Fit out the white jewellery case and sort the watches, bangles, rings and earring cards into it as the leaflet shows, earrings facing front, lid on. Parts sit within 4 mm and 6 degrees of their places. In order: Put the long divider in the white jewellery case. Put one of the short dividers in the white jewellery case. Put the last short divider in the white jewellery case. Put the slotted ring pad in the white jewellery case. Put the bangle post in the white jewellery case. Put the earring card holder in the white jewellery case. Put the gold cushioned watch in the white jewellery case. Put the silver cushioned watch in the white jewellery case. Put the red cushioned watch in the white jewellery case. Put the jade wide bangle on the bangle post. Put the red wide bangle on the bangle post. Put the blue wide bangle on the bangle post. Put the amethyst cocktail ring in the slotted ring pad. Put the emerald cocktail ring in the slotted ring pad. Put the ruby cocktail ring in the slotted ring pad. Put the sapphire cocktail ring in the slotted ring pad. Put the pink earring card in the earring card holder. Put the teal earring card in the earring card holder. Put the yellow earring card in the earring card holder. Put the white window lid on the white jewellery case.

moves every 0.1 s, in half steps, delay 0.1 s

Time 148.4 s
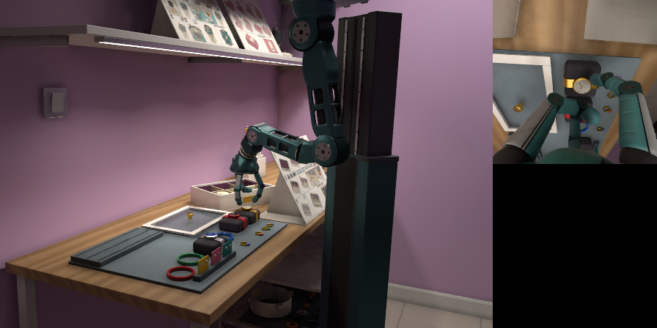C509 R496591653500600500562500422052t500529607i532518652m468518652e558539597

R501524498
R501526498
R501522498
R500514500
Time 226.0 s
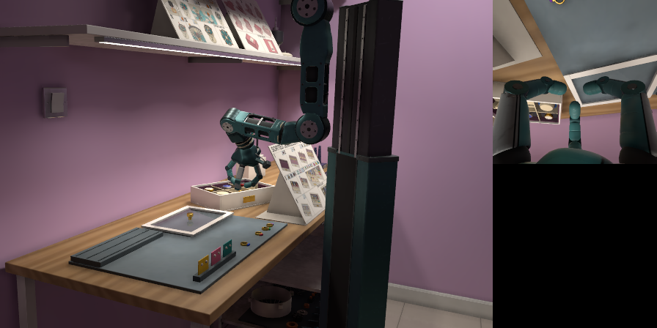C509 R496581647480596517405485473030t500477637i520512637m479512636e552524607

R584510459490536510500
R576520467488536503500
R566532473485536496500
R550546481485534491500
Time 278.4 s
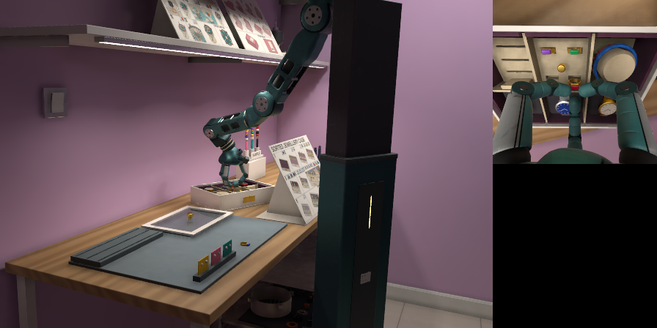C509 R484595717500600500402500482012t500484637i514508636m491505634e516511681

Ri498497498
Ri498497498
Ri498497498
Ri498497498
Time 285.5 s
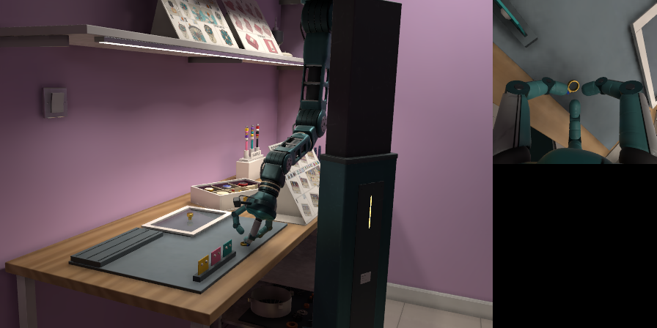C509 R498606589461590521501478597025t500479637i518510636m482510636e550524647

R502524499
R502514499
hold
hold
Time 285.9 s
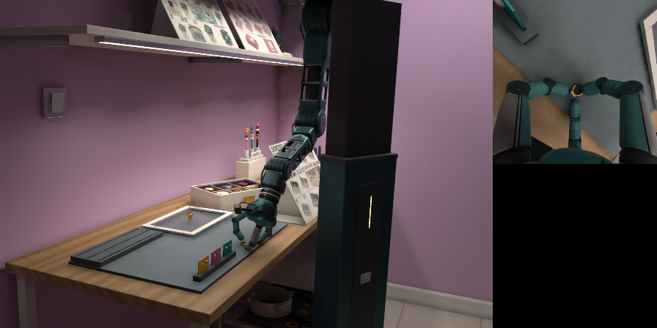C509 R498609589461590521501478597024t500480636i518510636m483510636e549524646

Rt500503501i498499500m501499501
Rt500505501i496498501m503498501
hold
R500504503500500500500t500504500i496498500m504498500
Rt500504500i495497499m504498500
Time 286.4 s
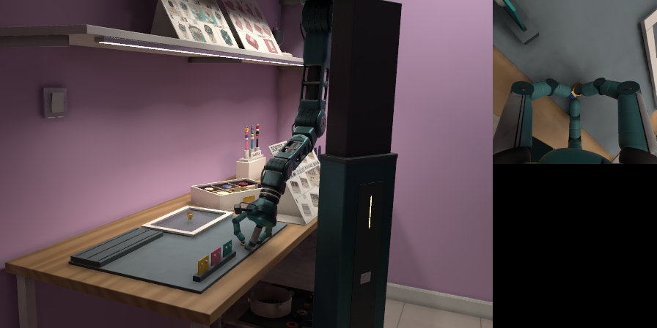C509 R498609589461590521501478598016t500485636i515509637m485508636e549524646

Rt500499500i495497499m500500501
Ri496497500
Rt500502498i499499498m503498498
Rt500505497i497498496m505497496
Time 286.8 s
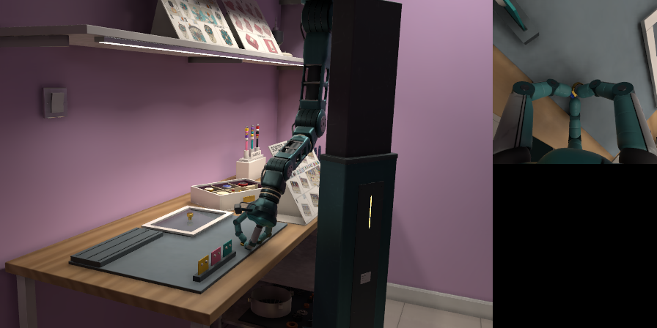C509 R498609589461590520501478598012t500484636i510506636m486508636e549524646

Rt500507496i495497495m508495495
hold
hold
Ri499500500
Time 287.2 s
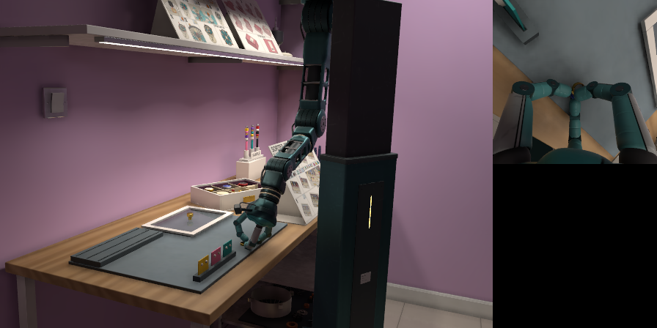C509 R498609589461590520501478598009t500485636i506503632m486508636e549524646

hold
hold
R500484503
R500464503
R498436501499502498500t500505497i501501501m507496496
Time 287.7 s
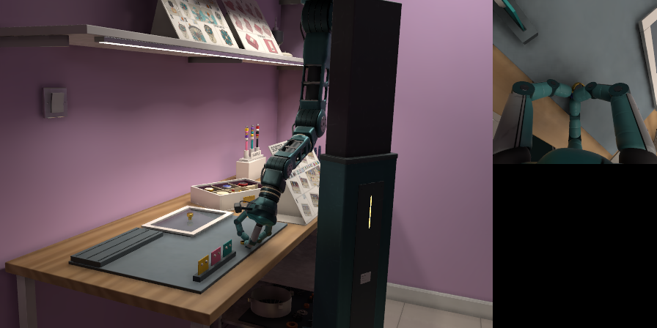C509 R498606589461590520501478598008t500485637i505503632m486508637e550524648

R498420504498504497500t500503498i503502502m505497497
R496408518496504495500i504502502m504497497
R495406539497506492500i502501501m505497496
R491424569497508492500t500504497m506496496
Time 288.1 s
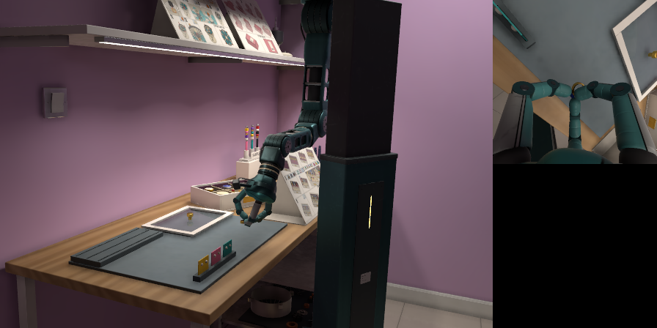C509 R497588593465592519503481598011t500485637i508505634m486508637e554525655

R485450591497508492500t500505497i498499499m507496495
R482476606497508492500
R481492612497508492500t500506496i497498498m508495494
R483500613497510492500
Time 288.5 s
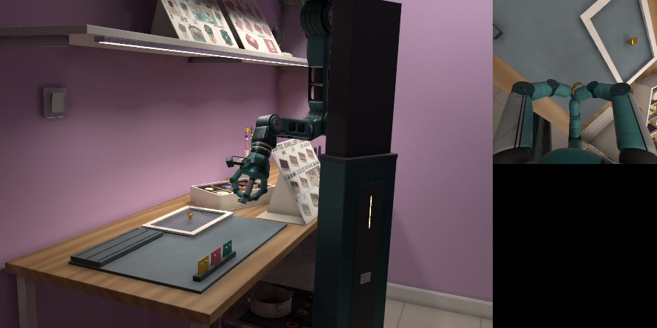C509 R494581614471594517507484599009t500485637i506504633m486508636e564524663

R484500612497510492500
R484500612497510492500
R484500612497508492500
R485500614495508491500
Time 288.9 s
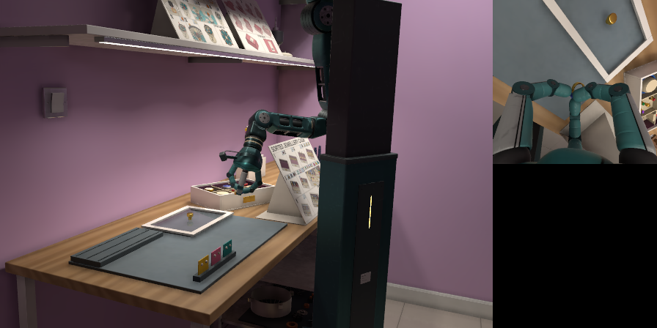C509 R492581637478596515513488598008t500485637i505503632m486508636e572523658

R488500614495510491500
R491502614495510491500
R497502615497510490500
R498500616497510490500
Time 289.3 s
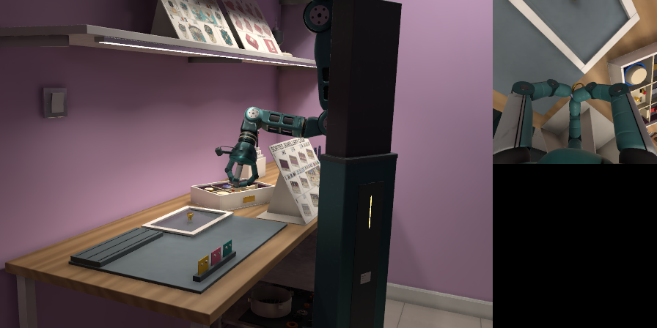C509 R490581661484598511519492598008t500485637i505503632m486508636e565524652

R501500617495510491500
R504502617495510491500
R505502616495510491500
R507500615498510491500
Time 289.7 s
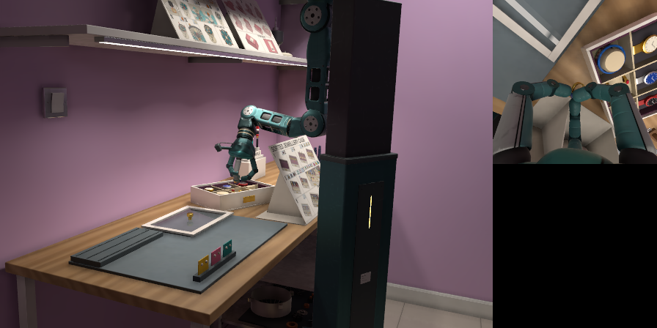C509 R491581685490599507525496597008t500485637i505503632m486508636e553524657

R508500613501512494500
R508500613502514499500
R508502613502514499500
R506516605498508494500
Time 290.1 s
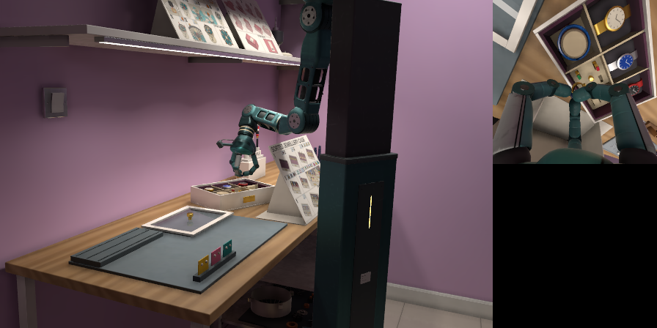C509 R493581706492599507533497594008t500485637i505503632m486508636e546523666

R503534587493502488500
R499554560490498487500
R499568531491500492500
R500564510
